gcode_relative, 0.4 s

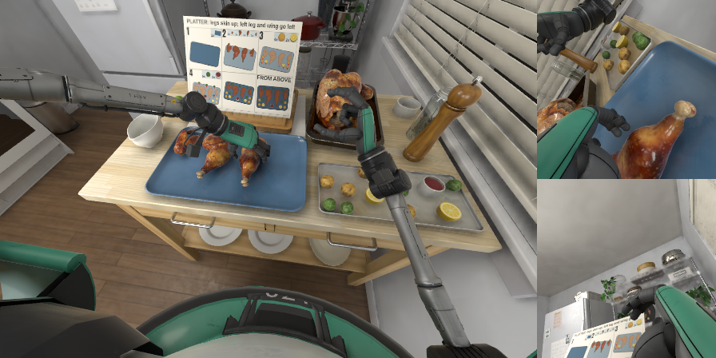R 513 -64 216, 45 89 -5, 56 -25 79, 65, tips 15 7 124, 24 87 126, 6 87 125, -10 40 66, -21 39 59. L 495 135 47, 25 -5 -97, -3 100 -6, 80, tips 15 0 124, 24 -94 125, 6 -94 125, -10 -40 66, -21 -40 59. Base. Head 9 50. Camera 95 12 480, 59 10 -80, 15 -99 -1

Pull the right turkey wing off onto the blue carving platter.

T1 G91 G1 X0.0 Y0.0 Z0.0 A0.0 B0.0 C0.0 S64.9
T2 G91 G1 X-9.6 Y1.5 Z71.2 A0.0 B0.0 C0.0 S79.6
